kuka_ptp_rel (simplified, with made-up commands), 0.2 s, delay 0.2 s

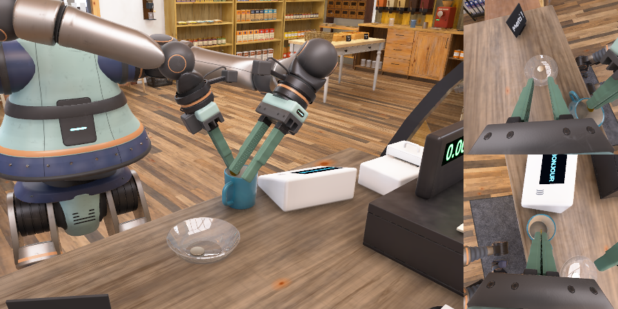R joints 119 -21 -117 66 -47 45 -13, 413 243 973, 13 42 -90, 99 -9 10, 1. L joints 78 46 -59 73 111 -89 120, 532 202 1014, 4 -65 -76, -100 -5 -2, 29. Torso joints 307. Camera 1078 -116 1299, -81 44 -38, 47 88 1

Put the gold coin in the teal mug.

R: PTP_REL {A1 -4.30, A2 -1.12, A3 1.53, A4 -2.77, A5 -4.88, A6 1.10, A7 0.90}
R: GRIP(0.0)
L: PTP_REL {A1 -0.03, A2 -0.06, A3 -0.03, A4 -0.08, A5 -0.03, A6 0.03, A7 -0.05}
